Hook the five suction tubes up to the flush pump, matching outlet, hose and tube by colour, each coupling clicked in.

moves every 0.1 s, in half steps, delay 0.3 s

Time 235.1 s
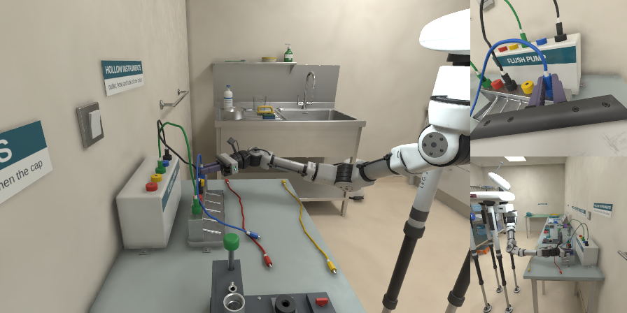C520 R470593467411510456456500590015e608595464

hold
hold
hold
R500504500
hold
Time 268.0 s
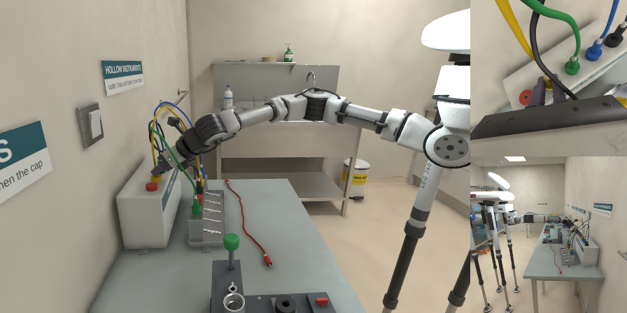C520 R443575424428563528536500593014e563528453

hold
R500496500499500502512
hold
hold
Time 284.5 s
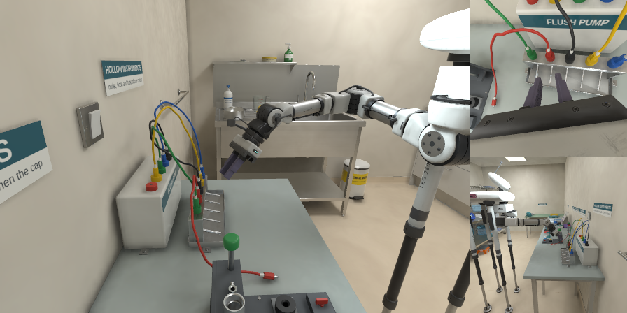C520 R495581431442578476462500593027e611526482

R537536396509512469500
R536534398509512469500e406496449
R538534399507514469500e405520449
R538536399505514470500e408522444
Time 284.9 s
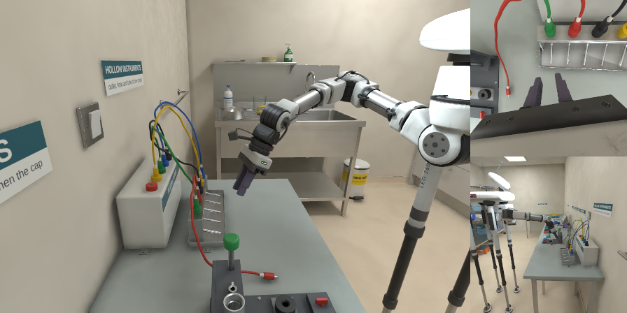C520 R505587412460591488471500596027e597514475

R538542401505514468500e407520433
R533550408505514468500
R531554417504512472500
R526550433503510476500
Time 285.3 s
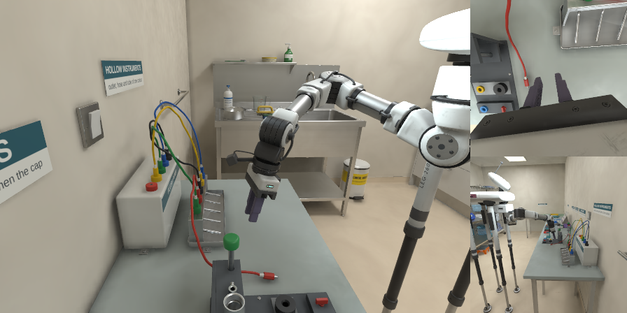C520 R513594391480598496480500598027e578515463

R516530461502506486500
hold
hold
hold
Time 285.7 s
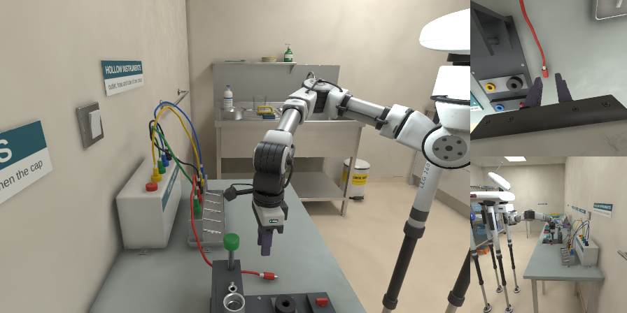C520 R520604373500600500489500599027e562521449

R502516501499504489500
R506532500500506479500
R508542500502506473500
R508544502502506473500
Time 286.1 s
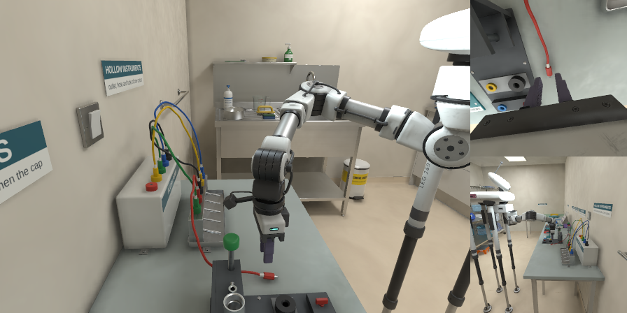C520 R521606372502600501490499600027e561522448

R506544502500506477500
R504542501501504484500
R502536501500502492500
R502528501
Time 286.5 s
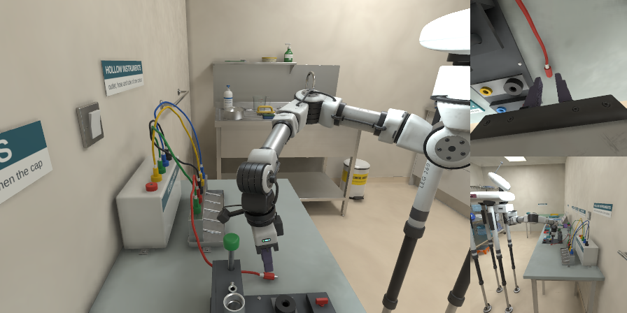C520 R522612372517599501494500600027e557529445

R500514500500500500500
R500506500
hold
R500500500500500500474
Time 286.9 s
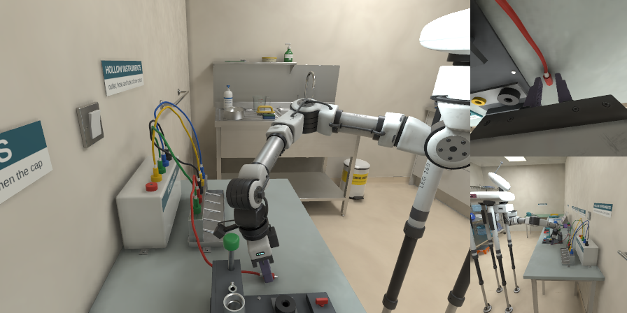C520 R523621372527596501497500600027e555535443

hold
hold
hold
hold
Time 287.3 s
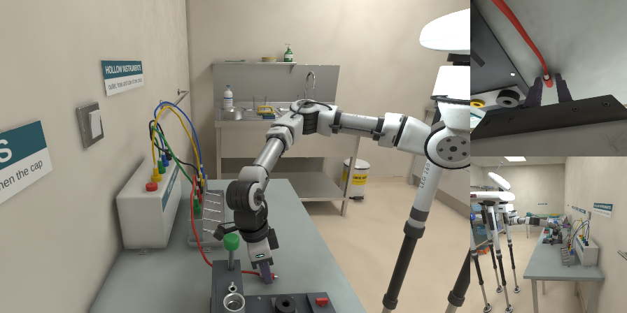C520 R523622372527596501497500600027e555535442

hold
hold
hold
R503472509499506510500
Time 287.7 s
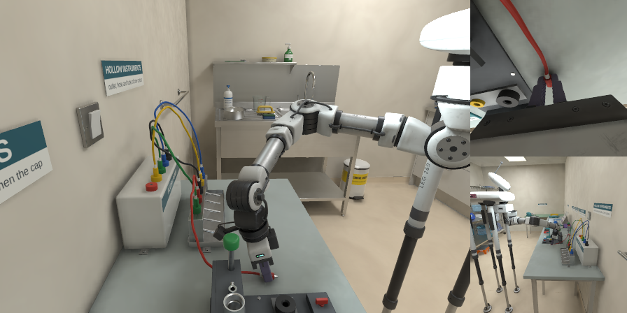C520 R523622372527596501497500600014e555535442

R503442520500510523500
R496422526501514532500
R488418526501514534500
R470418524502514534500
R456418522502514534500
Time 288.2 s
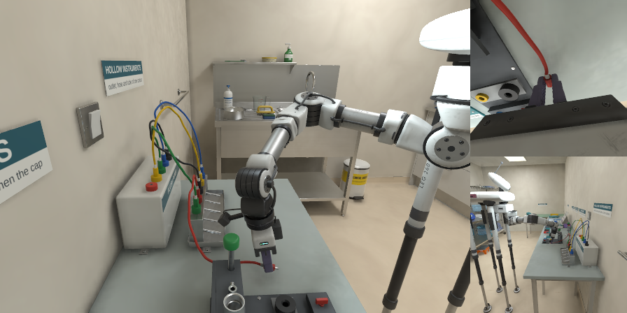C520 R523614375517599500501500600014e558530447

R446418520505516533500e528452510
R444420521505516533500e521480513
R440420520506514535500e516488511
R439420522508514536500e510496509
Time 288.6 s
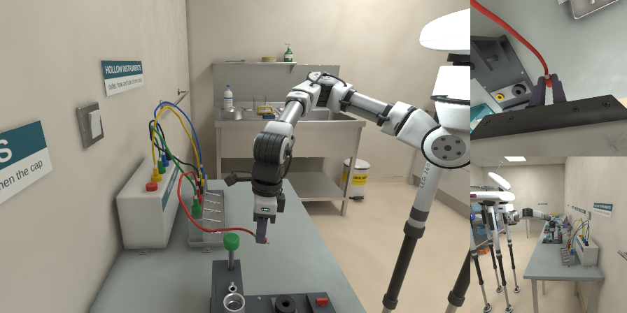C520 R517599379495600500510500599014e567516453

R437420521509514534500e505496504
R436426521509516534500e498508501
R430436519511516534500e492502493
R424450517511514534500
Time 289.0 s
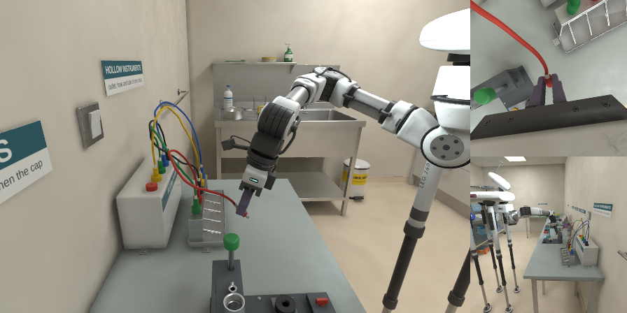C520 R504580383468595507522500598014e570512455

R414468514511514533500
R407480512513514533500
R401488510513514533500
R399492510513514533500
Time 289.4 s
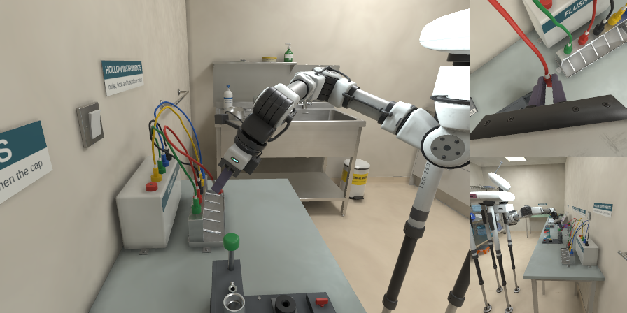C520 R491568387450585516531500595014e569512453

R399496510515514534500
R401496510518514532500
R402494513518514532500
R408494521516514530500
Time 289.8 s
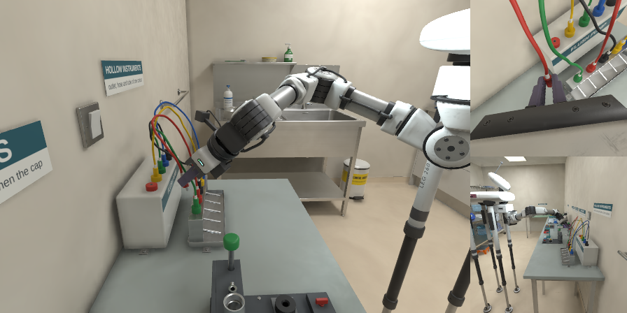C520 R468565389433568531542500591014e562512445

R430498538512510522500
R456500556507506512500
R480502567503502505500
R493502567
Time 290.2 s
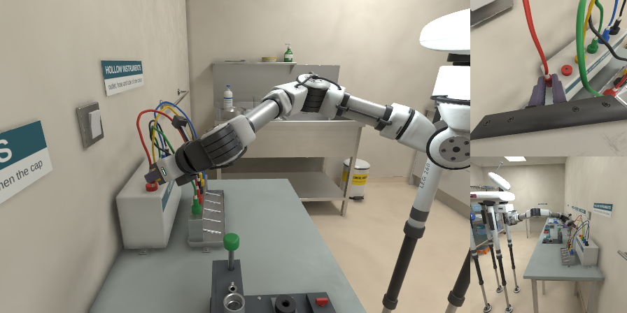C520 R448563393424548545551500586014e554517433

R496504562e519494533
R496504555e517492526
R500502535e511496518
hold
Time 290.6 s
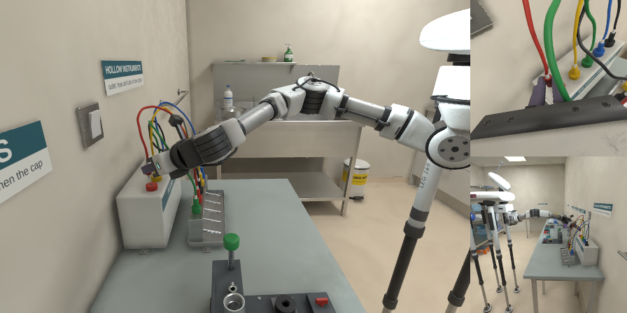C520 R444563406423544547552500585014e555519437

hold
hold
hold
hold
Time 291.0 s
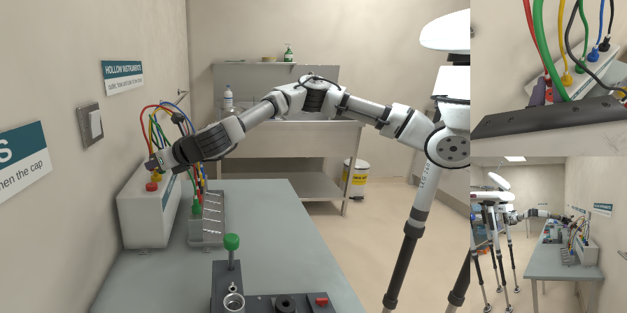C520 R444564412423544547552500585014e557518441

R499510496
R497520491
R497524489
R498522493
R501520498
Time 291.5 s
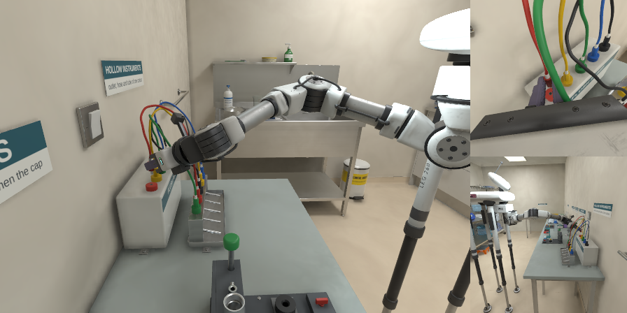C520 R444564411423544547552500585014e557518440

R500520500
R500520500
R500522500
R500526500499500498500
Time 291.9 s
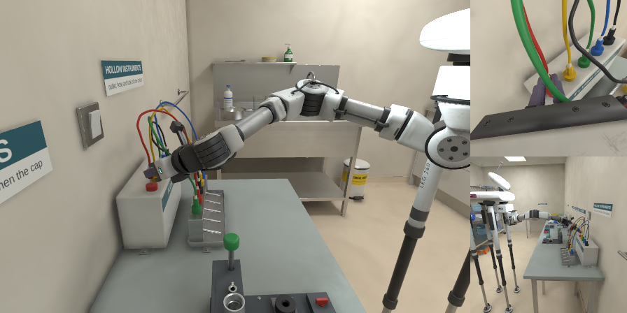C520 R443569410423544547552500585014e556521439

R500538500497500495500
R500550500496500493500
R500562500495500488500
R500564500493500488500
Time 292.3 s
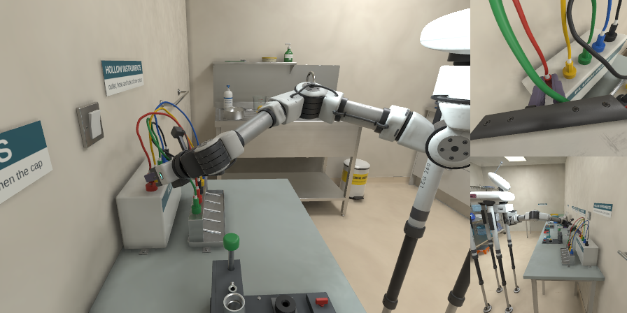C520 R444572410423543547552500585014e555523439

hold
hold
hold
R498520501497500495500
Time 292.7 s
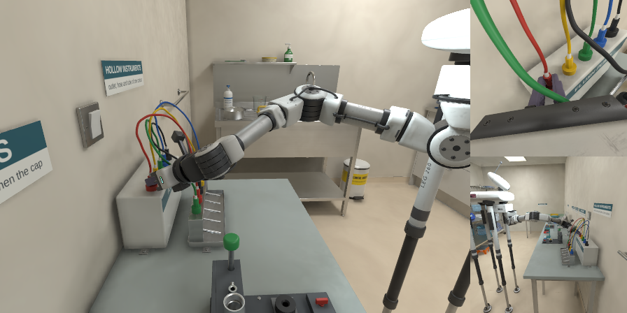C520 R444575410423543547552500585014e554525439

R498500501500500500500
R498496501
hold
hold
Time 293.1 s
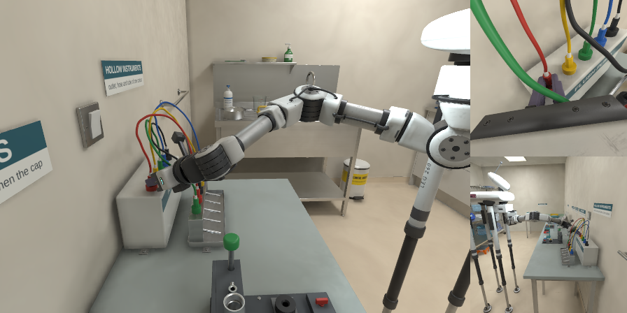C520 R444575410423543547552500585014e554525439

R498494501501500502512
hold
hold
hold
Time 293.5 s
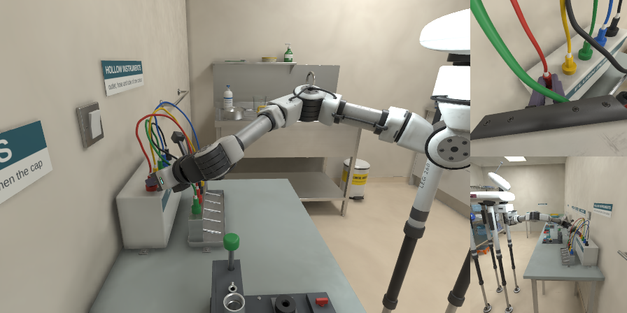C520 R444575410423544547552500585014e555525439

hold
hold
R513494491e504488501
R538482476499500498500e511470505
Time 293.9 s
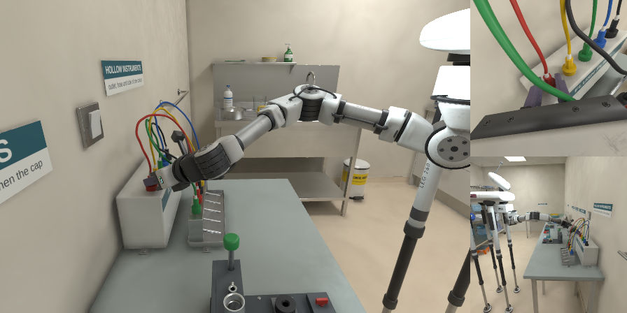C520 R444574410423543547552500585025e555524439

R564468460497500495500
R579462450494500492500
R587466446493498488500
R590470443492496485500
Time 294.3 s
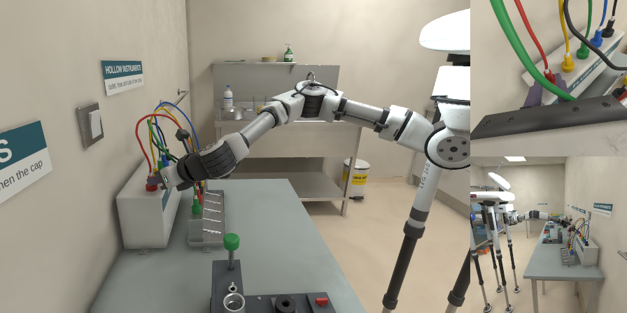C520 R447573408423543547552500585026e556522440

R592474442492490485500e522482523
R592480442493482488500e523502534
R587490467496474493500
R580500505497466495500
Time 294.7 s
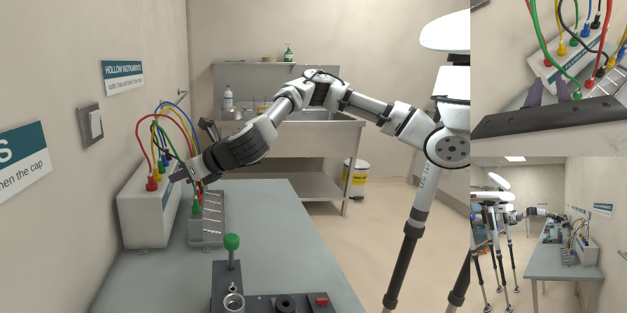C520 R467565395426552543550500587026e560514442

R569508543501462498500
R558512571499462502500
R548516585501464504503e636512603
R544518592500464506500e647520589
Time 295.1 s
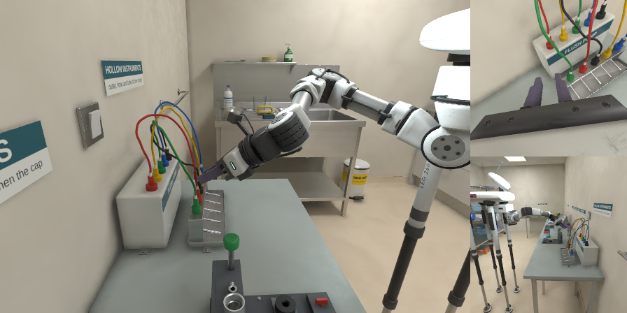C520 R484563392422557526532500595026e568513453

R539518595501464511511e653530576
R532518595500466515500e651540561
R526520597499470518512e639546543
R519520597498472522500e628568532
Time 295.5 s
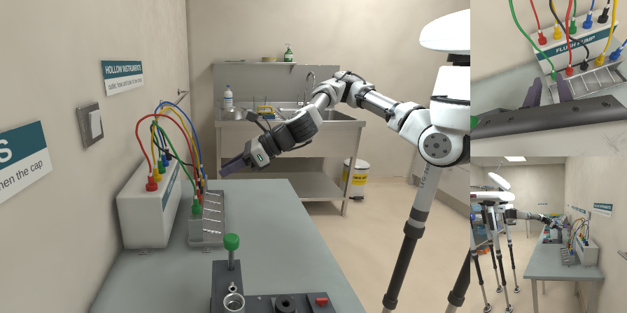C520 R493566407417555508509500600029e595515474

R512518593497474524511e612590523
R507516583495476524500e586588511
R503512561497484518500e555558504
R502504530497492510500
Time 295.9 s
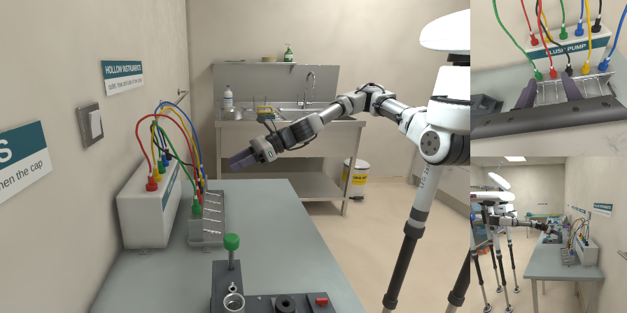C520 R498570427411544488487500599049e624525484

hold
R501502498500500500500
hold
hold
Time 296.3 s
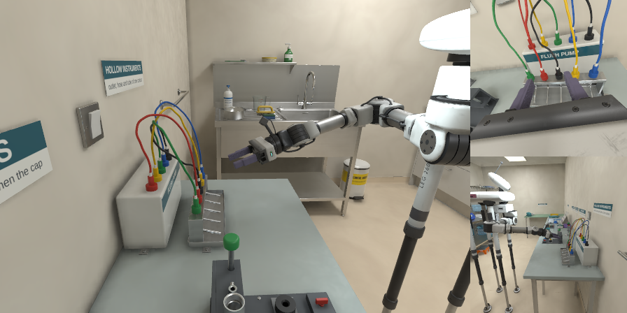C520 R499573440409532476474501597060e637538486

hold
hold
hold
hold
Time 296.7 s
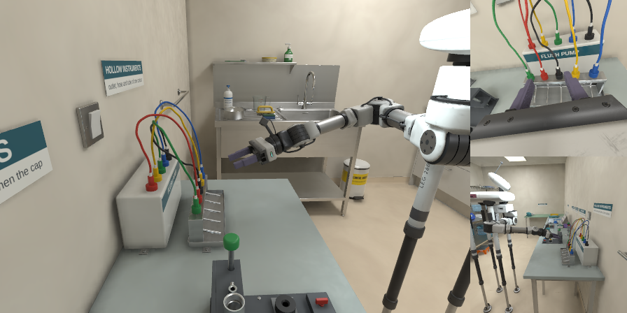C520 R499573440408532476475501597060e637538486

hold
hold
hold
hold
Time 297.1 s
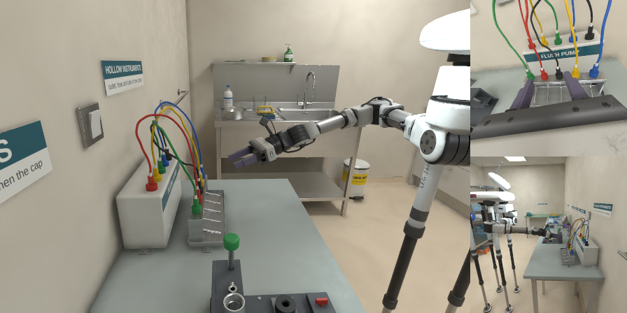C520 R499573440408532476475501597060e637538486

hold
hold
hold
hold
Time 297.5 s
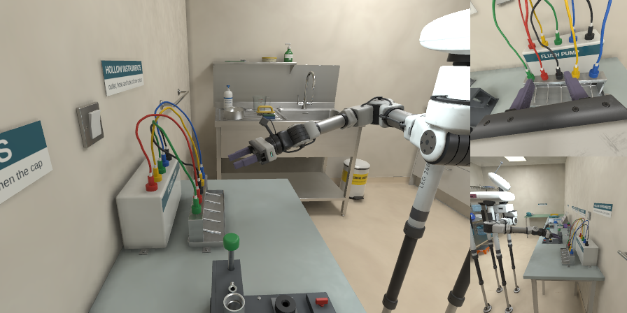C520 R499573440408532476475501597060e637538486

done
